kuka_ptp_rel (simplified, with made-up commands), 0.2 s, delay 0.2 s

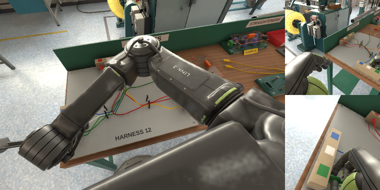R joints 83 -11 -97 112 -126 104 -42, 295 141 32, -6 19 -98, 96 -24 -11, 0, tips 13 37 105, 18 57 108, 7 45 63, -10 43 56, -22 42 51. L joints -34 109 31 60 160 -96 -42, 394 454 259, -34 -50 -80, -77 64 -8, 96, tips 15 12 123, 21 -106 124, 4 -106 125, -13 -107 122, -28 -104 102. Torso joints 411. Base. Head -23 57. Camera 86 -30 487, 51 -21 -84, -39 -92 0

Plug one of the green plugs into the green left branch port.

R: PTP_REL {A1 -0.81, A2 1.04, A3 0.83, A4 0.82, A5 -0.58, A6 0.21, A7 -1.83}
R: SET_thumb({thumb_x -6.1, thumb_y -17.1, thumb_z 9.9})
R: SET_index({index_x -4.0, index_y 18.9, index_z 12.0})
L: PTP_REL {A1 0.19, A2 -0.06, A3 -0.02, A4 0.22, A5 -0.11, A6 0.09, A7 0.16}
SET_base({forward 0.0, left 0.2, turn_left 0.05})
